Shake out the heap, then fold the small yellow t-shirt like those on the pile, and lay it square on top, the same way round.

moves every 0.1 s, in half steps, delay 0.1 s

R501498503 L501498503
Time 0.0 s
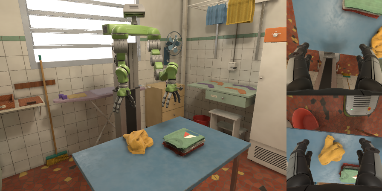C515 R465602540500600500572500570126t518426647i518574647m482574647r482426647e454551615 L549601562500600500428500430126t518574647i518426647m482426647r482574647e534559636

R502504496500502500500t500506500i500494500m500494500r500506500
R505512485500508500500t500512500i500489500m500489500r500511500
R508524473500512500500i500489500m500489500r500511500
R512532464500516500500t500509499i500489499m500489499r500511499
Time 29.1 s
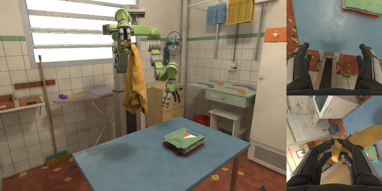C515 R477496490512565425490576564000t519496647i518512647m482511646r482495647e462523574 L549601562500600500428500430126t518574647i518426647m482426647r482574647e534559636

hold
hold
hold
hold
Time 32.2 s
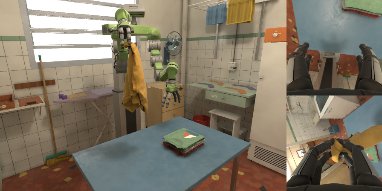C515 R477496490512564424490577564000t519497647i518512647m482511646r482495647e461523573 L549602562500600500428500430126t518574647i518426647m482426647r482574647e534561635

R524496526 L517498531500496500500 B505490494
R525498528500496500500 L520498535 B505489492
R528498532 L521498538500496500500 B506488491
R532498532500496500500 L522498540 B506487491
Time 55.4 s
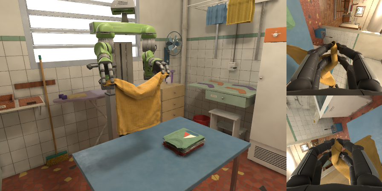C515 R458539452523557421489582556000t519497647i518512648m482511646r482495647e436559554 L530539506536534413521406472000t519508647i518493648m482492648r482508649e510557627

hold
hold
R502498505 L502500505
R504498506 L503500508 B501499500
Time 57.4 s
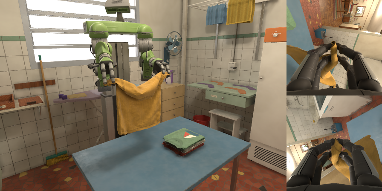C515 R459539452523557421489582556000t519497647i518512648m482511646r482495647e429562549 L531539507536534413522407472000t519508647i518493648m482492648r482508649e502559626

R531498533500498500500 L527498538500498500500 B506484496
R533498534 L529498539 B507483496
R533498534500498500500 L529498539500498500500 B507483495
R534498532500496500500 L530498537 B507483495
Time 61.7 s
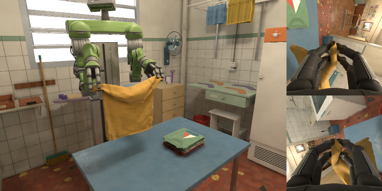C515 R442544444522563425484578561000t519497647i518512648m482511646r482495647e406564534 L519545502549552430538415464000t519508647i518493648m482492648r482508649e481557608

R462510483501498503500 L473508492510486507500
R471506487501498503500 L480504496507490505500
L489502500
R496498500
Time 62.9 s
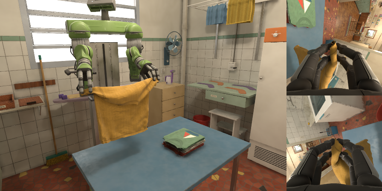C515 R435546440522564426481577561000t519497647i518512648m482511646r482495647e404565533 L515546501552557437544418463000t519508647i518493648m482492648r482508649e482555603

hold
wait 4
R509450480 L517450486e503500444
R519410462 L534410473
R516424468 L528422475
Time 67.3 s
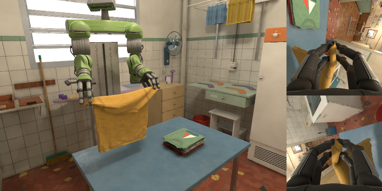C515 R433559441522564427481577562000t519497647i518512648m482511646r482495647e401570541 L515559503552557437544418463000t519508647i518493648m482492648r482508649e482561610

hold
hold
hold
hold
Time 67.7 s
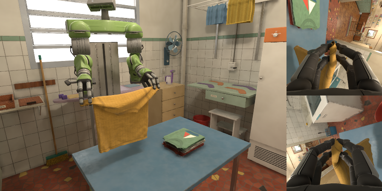C515 R434559440522564427481577562000t519497647i518512648m482511646r482495647e401570541 L515559503552557437544418462000t519508647i518493648m482492648r482508649e482561610

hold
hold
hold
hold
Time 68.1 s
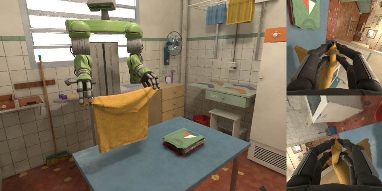C515 R434559440522564427481577562000t519497647i518512648m482511646r482495647e401570541 L515559503552557437544418463000t519508647i518493648m482492648r482508649e482561610

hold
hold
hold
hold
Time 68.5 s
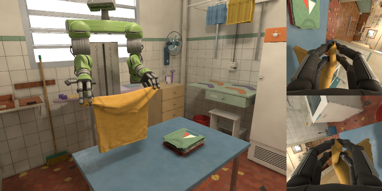C515 R434559440522564427481577562000t519497647i518512648m482511646r482495647e401570541 L515559503552557437544418463000t519508647i518493648m482492648r482508649e482561610

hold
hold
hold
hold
R485498515503500499500 L486498518503500503500
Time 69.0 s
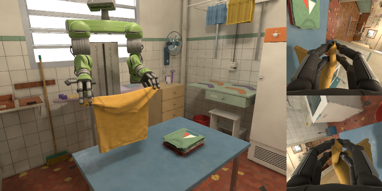C515 R434559440522564427481577562000t519497647i518512648m482511646r482495647e401570541 L515559503552557437544418463000t519508647i518493648m482492648r482508649e482561610

R469500530506500501500 L471500531506498507500
R456504544511502500500 L456504544509496510500
R451508551513502499500 L450508548511496514500e507496514
R452512549513500499500 L452514549513498515500e507504510
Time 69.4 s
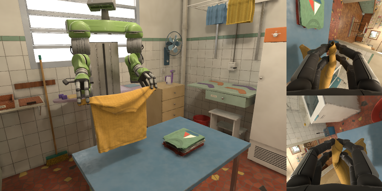C515 R426560448521569431482572567000t519497647i518512648m482511646r482495647e398569546 L507560510549564441550424459000t519508647i518493648m482492648r482508649e483559613

R456518544513500501500 L456518544513498515500e506506507
R462524538513502501500 L463524538513496515500e507506505
R466526533515502500500 L468526534513496515500e505502504
R473528527515500500500 L474530528513496515500e503504503
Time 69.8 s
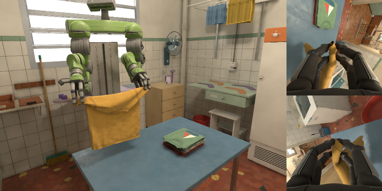C515 R418564456521574436483567572000t519497647i518512648m482511647r482495647e396569553 L500564518544572447557432455000t519508647i518493648m482492648r482508649e484560615

R477532523513500501500 L479532523511496514500e501504503
R482544521510502502500 L482544521510498511500e502506510
R486552516508502501500 L486550516508500508500
R494554508 L494554508
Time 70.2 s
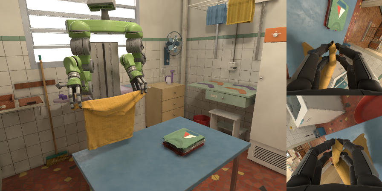C515 R414572460520579443483560578000t519497647i518512648m482511647r482495647e396570557 L496572522539579453563440451000t519508647i518493648m482492648r482508648e485562617

R503550499502500501500 L503550499
R513544486 L513544486
R521540472 L521538472498500499500
R529536460498500499500 L530536461
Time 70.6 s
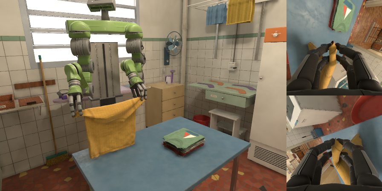C515 R415582459520580444483559579000t519497647i518512648m482511647r482495647e395572558 L497582521538580454564441450000t519508647i518493648m482492648r482508648e484564618

R534534454496500498500 L535536454498500499500
R535534454 L535534454496500498500
R535534456496500500500 L535534456497500497500
R532532462 L533532460497500497500
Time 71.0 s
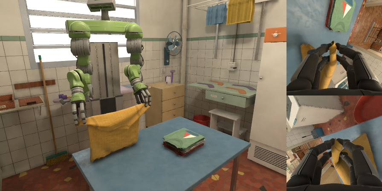C515 R423591448520579443483561578000t519497647i518512648m482511647r482495647e396574552 L505591510539579453563440451000t519508647i518493648m482492648r482508649e482567612

R531532464496498498500 L530532463
R529532465495498498500 L529534465497502497500
R529534465 L529534465495502496500
R529532465496500498500 L529534465
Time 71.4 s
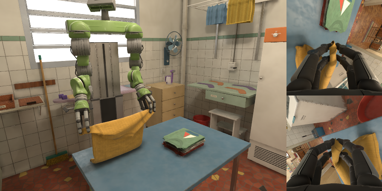C515 R429597441521578441483563576000t519497647i518512648m482511647r482495647e398575547 L510597503540578452562438452000t519508647i518493648m482492648r482508649e482570607

R529532465496500498500 L529534465496500498500
R529532465495500498500 L529532465496500498500
R530532463 L529532465497500497500
R530530463496500500500 L530532463497500497500
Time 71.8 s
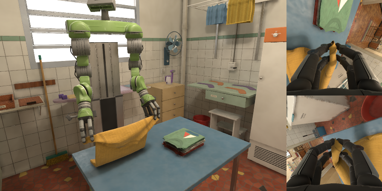C515 R435604433522576439483565575000t519497647i518512648m482511647r482495647e400576542 L517604495541576450561436453000t519508647i518493648m482492648r482508648e482572601

R530530463496500500500 L530530463497500497500
R530528463496500498500 L530528463497502497500
R530526463496500498500 L530528463496502498500
R530526461496500498500 L530526461495500498500
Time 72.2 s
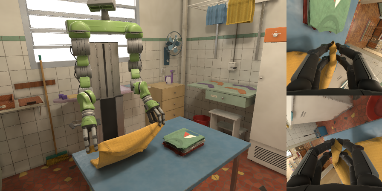C515 R441611424522575437484566573000t519497647i518512648m482511647r482495647e403576535 L523611486543575449559434454000t519508647i518493648m482492648r482508648e483573594

R530524461495500498500 L532526462
R532524462 L531524459497500497500
R533524460496500500500 L533522460497500497500
R534522458496500500500 L531524459497502497500
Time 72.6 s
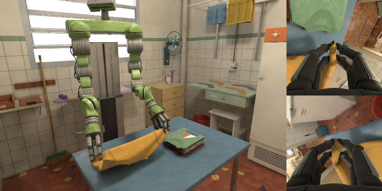C515 R448616415523573435484568571000t519497647i518512648m482511646r482495647e406574527 L530616478544573447558432455000t519508647i518493648m482492648r482508648e486573585

R530520461496500498500 L530522461
R524516469 L525516467496500498500
R519510478496498498500 L519510478
R511504490 L510506491
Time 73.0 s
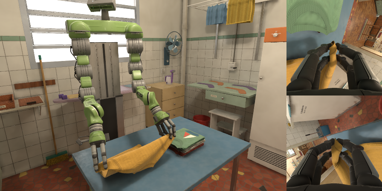C515 R454621407523572434485570570000t519497647i518512648m482511646r482495647e410571520 L536621470545571446557431456000t519508647i518493648m482492648r482508648e488572578

L503498499
hold
hold
hold
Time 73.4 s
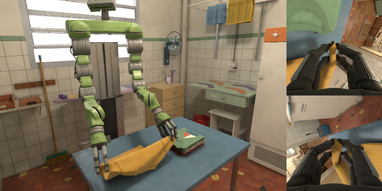C515 R455621406524571433485571569000t519497647i518512648m482511646r482495647e410571520 L536621469545571445557430457000t519508647i518493648m482492648r482508648e488572578

hold
hold
hold
hold
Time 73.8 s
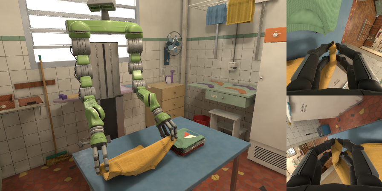C515 R455621406524571433484570569000t519497647i518512648m482511646r482495647e410571519 L536621469545571446557430456000t519508647i518493648m482492648r482508648e488572578

hold
hold
hold
R508498492 L508500492
R514500482498500499500 L514500482499500497500
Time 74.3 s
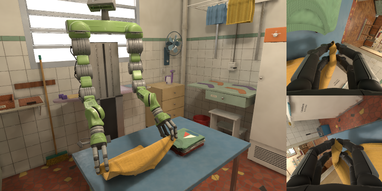C515 R456621405524571433485571569000t519497647i518512648m482511646r482495647e411571519 L537621467545571445557430457000t519508647i518493648m482492648r482508648e489572577

R520500474496500498500 L518502473497500497500
R519506476496500500500 L518506473497502497500
R514508484 L513508481
R507514494498500499500 L505514493498500499500
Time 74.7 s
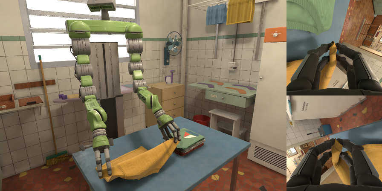C515 R459623401524569432485572568000t519497647i518512648m482511646r482495647e413568514 L541623463546569444555429457000t519508647i518493648m482492648r482508648e491570572

R502524501 L500524500
R498532504500500500500 L498534504500500500500
R496532505502500501500 L498534505501500503500
R495530507504500502500 L497530507503500503500
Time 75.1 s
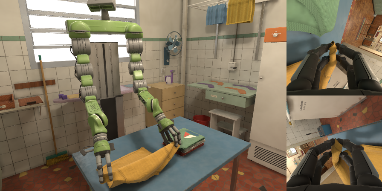C515 R459630401524570433485571568000t519497647i518512648m482511646r482495647e414568512 L540630463546570445556429457000t519508647i518493648m482492648r482508648e491571571

R492524514505500502500 L492524514505500504500
R486520522506500501500 L484522521505500504500
R478516530506500501500 L478518530504498506500
R476514531505500502500 L477514533504498506500
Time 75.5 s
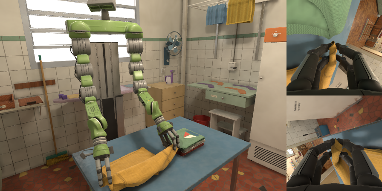C515 R456634404523573435484569571000t519497647i518512648m482511646r482495647e413569514 L538634466544573447558432455000t519508647i518493648m482492648r482508648e490572573

R477512532507500503500 L478510530507500505500
R481510529508502501500 L481512529507500505500
R482508527508502501500 L481512529507498505500
R481510529509500504500 L481510529506498507500
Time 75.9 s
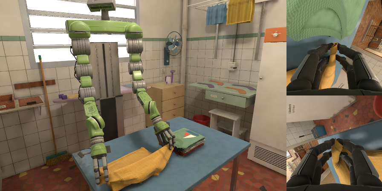C515 R452637410522576439484564575000t519497647i518512648m482511646r482495647e410571518 L533637472541576450561436453000t519508647i518493648m482492648r482508648e488573577

R478508530509500504500 L481506529508500508500
R478504530509500504500 L480506531508500508500
R478504530510500502500 L478504530506498507500
R479504528508500501500 L478506530506498507500
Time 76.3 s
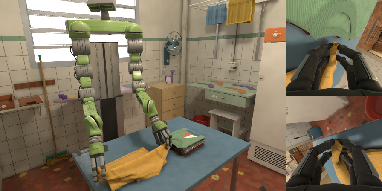C515 R448639416520581444482559579000t519497647i518512648m482511647r482495647e408573522 L529639478538581454565442451000t519508647i518493648m482492648r482508648e487573581

R479506528508500501500 L479504528507500505500
R478506530509500504500 L481504529508500506500
R479502528509502504500 L479504528508498508500
R479502528509502504500 L481504529508498508500
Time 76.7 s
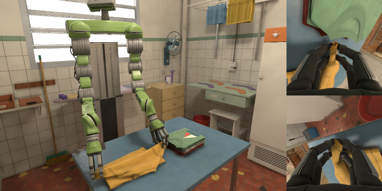C515 R443640422518584449482553582000t519497647i518512648m482511647r482495647e406574525 L524640484534584459567447448000t519508647i518493648m482492648r482508648e486574584

R483500523507500503500 L483502523
R487500519506500501500r500542467 L487500519505500504500
R493500510 L493500510
hold
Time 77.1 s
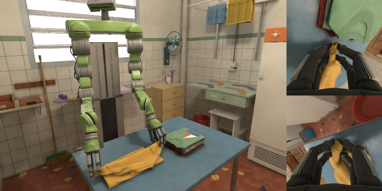C515 R440640425517586453482550585000t519497647i518512648m482511647r482495647e405575527 L522640487532587461569451447000t519508647i518493648m482492648r482508648e485574586

hold
hold
hold
hold
hold
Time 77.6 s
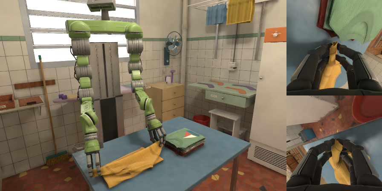C515 R440641425517587453482550585000t519497647i518512648m482511647r482495647e405575527 L522640487532587462569451447000t519508647i518493648m482492648r482508648e485574586

hold
L499498502
Re501506498 Le500510500
R499496502e500514500
Re500520500 Le499520502
Re500524500 Le499522502
